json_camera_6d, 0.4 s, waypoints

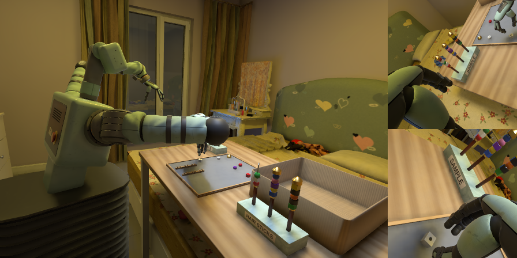R 37 122 1069, -5 97 22, 42 -18 89, 29, tips 12 18 105, 18 60 106, 3 60 105. L -245 -179 1258, -5 97 23, -100 -4 -5, 81, tips 13 10 103, 18 -89 104, 3 -90 105. Base. Camera 1209, 5 -97 -23
{"right": {"position": [0.037, 0.122, 1.069], "rotation": [-0.907, -0.138, 0.397, 0.417, -0.184, 0.890], "gripper": 0.029, "thumb": [0.012, 0.018, 0.105], "index": [0.018, 0.060, 0.106], "middle": [0.003, 0.060, 0.105]}, "left": {"position": [-0.245, -0.179, 1.258], "rotation": [0.040, 0.234, -0.971, -0.998, -0.036, -0.050], "gripper": 0.081, "thumb": [0.013, 0.010, 0.103], "index": [0.018, -0.089, 0.104], "middle": [0.003, -0.090, 0.105]}, "base": [0.000, 0.000, 0.000]}

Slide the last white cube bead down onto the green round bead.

{"right": {"position": [0.033, 0.131, 1.080], "rotation": [-0.907, -0.132, 0.400, 0.419, -0.190, 0.888], "gripper": 0.029, "thumb": [0.012, 0.019, 0.105], "index": [0.018, 0.060, 0.106], "middle": [0.003, 0.060, 0.105]}, "left": {"position": [-0.245, -0.179, 1.258], "rotation": [0.040, 0.234, -0.971, -0.998, -0.037, -0.050], "gripper": 0.081, "thumb": [0.013, 0.010, 0.103], "index": [0.018, -0.089, 0.104], "middle": [0.003, -0.090, 0.105]}, "base": [0.000, 0.000, 0.000]}
